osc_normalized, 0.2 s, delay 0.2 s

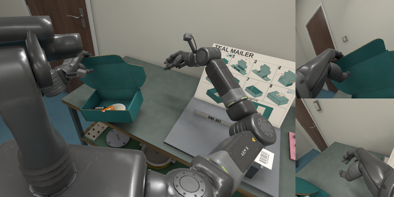R 661 -195 1023, 9 74 -66, 99 -13 0, 28, tips 15 25 124, 24 68 126, 6 68 125, -10 40 66, -21 39 60. L 561 133 1057, 71 -29 -64, -70 -19 -69, 33, tips 15 -26 124, 23 -73 125, 7 -74 127, -10 -40 66, -22 -39 59. Base. Camera -83 -154 1441, 76 5 -65, 8 -100 3

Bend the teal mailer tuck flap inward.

[-0.003, 0.001, 0.005, 0.000, 0.000, 0.000, 0.42, 0.000, 0.000, 0.000, 0.000, 0.000, 0.000, 0.000, 0.000, 0.000, 0.000, 0.000, 0.000, 0.000, 0.000, 0.000, 0.129, 0.190, -0.034, -0.242, 0.310, -0.107, 0.57, 0.000, 0.000, 0.000, 0.000, 0.000, 0.000, -0.003, 0.018, -0.008, 0.000, 0.000, 0.000, 0.000, 0.000, 0.000, 0.000, 0.000, 0.000]
